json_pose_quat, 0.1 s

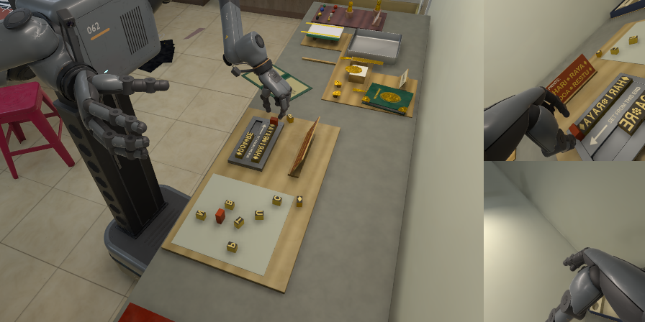R 515 -279 522, 89 43 -12, 44 -90 4, 96, tips 17 -13 122, 29 106 123, 6 107 125, -18 107 121. L 429 277 87, 0 -3 -100, -100 4 0, 19, tips 16 -22 123, 26 -71 125, 6 -44 75, -13 -40 67. Camera 864 -556 849, -39 56 -73, 85 53 -5
{"right": {"position": [0.515, -0.279, 0.522], "rotation": [0.135, -0.728, -0.180, -0.648], "gripper": 0.096, "thumb": [0.017, -0.013, 0.122], "index": [0.029, 0.106, 0.123], "middle": [0.006, 0.107, 0.125], "ring": [-0.018, 0.107, 0.121]}, "left": {"position": [0.429, 0.277, 0.087], "rotation": [0.012, 0.691, -0.722, 0.011], "gripper": 0.019, "thumb": [0.016, -0.022, 0.123], "index": [0.026, -0.071, 0.125], "middle": [0.006, -0.044, 0.075], "ring": [-0.013, -0.040, 0.067]}}

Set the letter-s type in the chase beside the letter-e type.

{"right": {"position": [0.514, -0.279, 0.522]}, "left": {"position": [0.439, 0.299, 0.086], "rotation": [-0.032, 0.642, -0.766, -0.012], "thumb": [0.017, -0.021, 0.123]}}
